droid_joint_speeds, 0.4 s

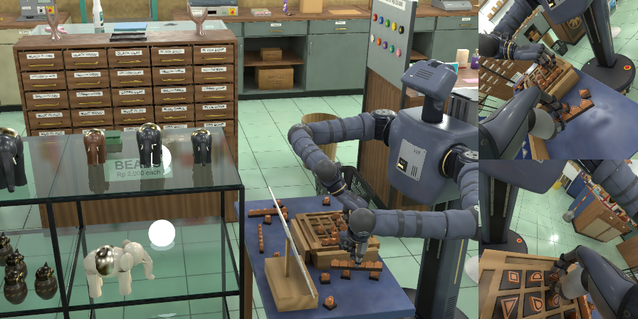R joints 87 16 -89 95 120 -71 -61, 384 67 867, -3 0 -100, -70 72 2, 14, tips 15 31 125, 25 61 126, 6 60 125, -10 43 56, -22 41 51. L joints 88 51 -86 77 125 -92 -91, 519 261 882, 1 -1 -100, 47 88 0, 6, tips 15 -35 124, 23 -55 125, 6 -56 125, -10 -41 58, -21 -40 53. Torso joints 575. Camera 1412 1379 1828, -38 -83 -41, -91 42 0

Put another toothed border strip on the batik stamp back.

[0.10, 0.15, 0.10, 0.16, 0.08, -0.06, 0.11, 0.76, 0.000, 0.000, 0.000, -0.001, 0.003, -0.001, 0.000, 0.005, 0.000, 0.000, -0.003, 0.012, -0.001, -0.001, 0.012, 0.07, -0.15, 0.01, 0.28, 0.06, -0.23, -0.19, 1.00, 0.000, 0.000, 0.000, 0.000, 0.000, 0.000, 0.000, 0.000, 0.000, 0.000, -0.002, -0.003, -0.001, -0.002, -0.004, 0.006]
